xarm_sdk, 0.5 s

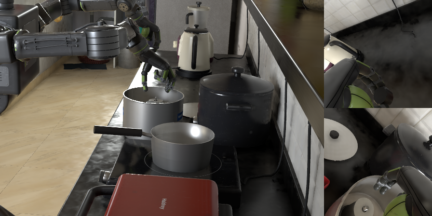R 510 67 150, 1 0 -100, 99 12 0, 57, tips 15 10 124, 24 82 126, 7 82 126, -10 41 58, -22 41 53. L 474 480 200, 1 1 -100, -82 -58 -1, 22, tips 14 -27 124, 24 -65 125, 6 -62 125, -10 -43 56, -22 -42 51. Base. Camera 514 -1697 635, 1 95 -30, 100 0 4
right.set_servo_cartesian([510.2, 66.8, 150.3, 179.7, 0.3, 96.7])
right.set_gripper_position(506)
right.move_thumb(15.2, 9.7, 124.5)
right.move_index(23.9, 81.8, 125.9)
right.move_middle(6.8, 81.9, 125.8)
right.move_ring(-9.9, 41.0, 58.0)
right.move_little(-22.0, 40.5, 52.7)
left.set_servo_cartesian([474.3, 480.3, 199.7, -179.3, 0.2, -54.6])
left.set_gripper_position(192)
left.move_thumb(14.5, -26.9, 124.3)
left.move_index(23.8, -64.8, 125.4)
left.move_middle(6.2, -62.3, 124.7)
left.move_ring(-10.3, -42.7, 55.6)
left.move_little(-22.0, -42.0, 50.7)
base.move(0.0, 0.0, 0.0)

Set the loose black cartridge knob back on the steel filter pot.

right.set_servo_cartesian([487.0, -16.4, 196.7, 179.8, -0.2, 93.2])
right.set_gripper_position(501)
right.move_thumb(15.0, 10.5, 124.4)
right.move_index(23.8, 82.7, 125.7)
right.move_middle(6.8, 82.0, 125.8)
right.move_ring(-9.9, 39.9, 63.6)
right.move_little(-20.8, 38.9, 59.3)
left.set_servo_cartesian([478.6, 356.5, 196.9, -179.6, -0.3, -29.8])
left.set_gripper_position(58)
left.move_thumb(16.7, -47.8, 118.4)
left.move_index(22.3, -52.0, 120.6)
left.move_middle(6.1, -55.7, 122.1)
left.move_ring(-10.4, -42.9, 55.3)
left.move_little(-21.6, -41.9, 50.8)
base.move(-0.2, 0.1, 0.0)
